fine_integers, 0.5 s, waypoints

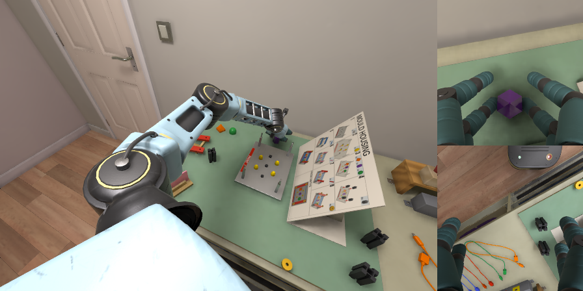R 358 -201 301, 0 0 -100, 0 100 0, 112, tips 19 -66 131, 19 66 131, -19 66 131, -19 -66 131. L 693 424 55, 61 19 -77, 30 -95 0, 38, tips 19 27 131, 19 -27 131, -19 -22 133, -19 21 132. Base. Head 56 45. Camera 99 68 608, 40 58 -71, 83 -56 0
35773,-20117,30099,12,-31395,0,11170,1860,-6586,13115,1857,6572,13120,-1857,6572,13120,-1857,-6571,13121,69349,42359,5469,-28239,-4342,-10277,3838,1856,2748,13135,1857,-2709,13104,-1857,-2151,13258,-1857,2068,13241,0,0,0,9743,7858

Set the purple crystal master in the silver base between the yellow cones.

35807,-20103,30088,12,-31401,-12,11170,1860,-6583,13116,1857,6567,13123,-1857,6567,13123,-1857,-6567,13123,68731,42030,8618,-28159,-4582,-10212,3837,1856,2771,13139,1857,-2748,13133,-1857,-851,12858,-1857,768,12841,-3,-3,0,9740,7857
